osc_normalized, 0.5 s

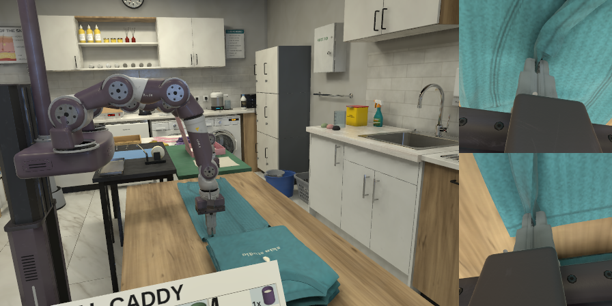R 462 -226 832, 0 0 -100, 100 1 0, 3. L 575 280 843, 1 0 -100, -100 -1 -1, 4. Base. Camera 251 -1245 1346, 26 94 -22, 96 -28 -4

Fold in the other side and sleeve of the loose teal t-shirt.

[-0.002, 0.003, -0.015, 0.000, 0.000, 0.000, 0.96, 0.003, 0.002, -0.055, 0.000, 0.000, 0.000, 0.95, 0.000, 0.000, 0.000]
